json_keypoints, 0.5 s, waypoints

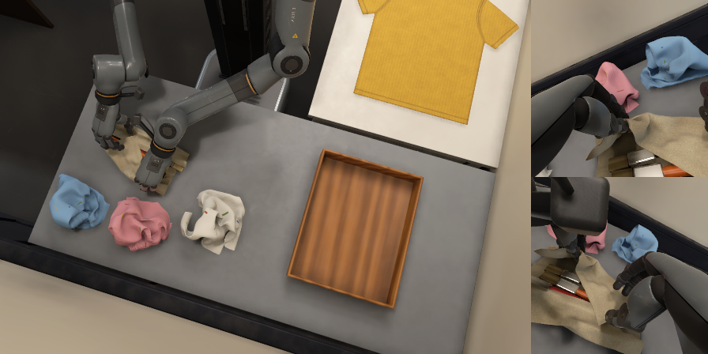R 477 -150 69, 7 16 -98, 97 -26 3, 34, tips 17 21 124, 26 72 125, 6 72 124, -15 72 121. L 571 -56 49, 18 -30 -94, -98 -1 -18, 0, tips 16 -40 125, 24 -54 126, 6 -52 127, -13 -47 121. Base. Camera 680 348 1165, -19 -6 -98, -30 95 0
{"right": {"points": [468.1, -169.9, 187.2, 450.7, -143.4, 68.3, 503.2, -157.3, 69.9], "thumb": [17.0, 21.1, 123.5], "index": [25.8, 72.0, 125.0], "middle": [5.6, 71.8, 124.5], "ring": [-14.8, 72.1, 121.2]}, "left": {"points": [550.1, -19.7, 161.1, 561.4, -56.1, 46.9, 581.1, -55.9, 50.5], "thumb": [16.5, -40.4, 124.8], "index": [24.1, -54.3, 125.8], "middle": [5.6, -51.9, 126.6], "ring": [-12.6, -47.3, 120.7]}, "base": [0.0, 0.0, 0.000]}

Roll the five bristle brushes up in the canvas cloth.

{"right": {"points": [458.5, -169.7, 188.1, 441.2, -143.3, 69.3, 493.3, -157.0, 70.9], "thumb": [17.1, 21.2, 123.5], "index": [25.8, 71.9, 125.1], "ring": [-15.2, 72.0, 121.3]}, "left": {"points": [540.6, -19.7, 161.0, 551.8, -56.1, 46.8, 571.5, -55.9, 50.4], "thumb": [18.9, -61.0, 117.2], "index": [23.0, -41.7, 120.7], "middle": [5.6, -43.2, 122.2], "ring": [-12.6, -48.1, 120.9]}, "base": [10.0, 0.0, -0.001]}
